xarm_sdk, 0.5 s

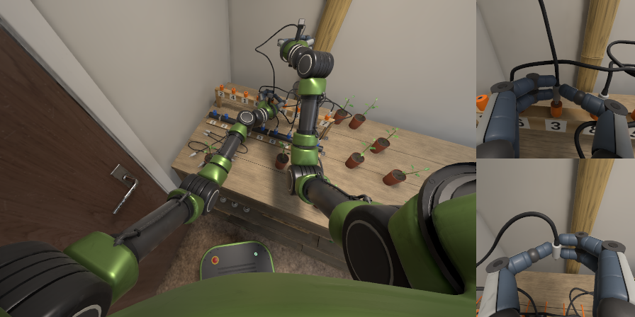R 785 -323 1253, 88 -43 -18, -42 -90 8, 6, tips 0 -12 128, 12 11 130, -12 12 130. L 762 -262 1037, 91 -42 -4, -43 -90 -9, 4, tips 0 13 127, 12 -8 131, -12 -9 131. Base. Camera 102 -11 1608, 50 -7 -86, -13 -99 0
right.set_servo_cartesian([784.9, -322.6, 1252.8, 157.3, -78.6, -2.8])
right.set_gripper_position(40)
right.move_thumb(0.0, -11.5, 128.5)
right.move_index(11.5, 11.3, 129.5)
right.move_middle(-11.5, 11.7, 129.9)
left.set_servo_cartesian([761.6, -261.6, 1037.4, -114.4, -84.4, -90.8])
left.set_gripper_position(28)
left.move_thumb(0.0, 12.9, 127.2)
left.move_index(11.5, -7.9, 130.7)
left.move_middle(-11.5, -8.8, 131.2)
base.move(0.0, 0.0, 0.0)

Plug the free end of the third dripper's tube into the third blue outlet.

right.set_gripper_position(0)
right.move_thumb(0.0, -5.4, 125.7)
right.move_index(11.5, 6.0, 126.6)
right.move_middle(-11.5, 4.9, 126.6)
left.set_servo_cartesian([761.4, -261.7, 1032.2, -114.7, -84.3, -90.5])
left.set_gripper_position(0)
left.move_thumb(0.0, 6.4, 123.7)
left.move_index(11.5, -1.0, 126.7)
left.move_middle(-11.5, -0.9, 126.9)
base.move(-0.1, -0.2, 0.0)
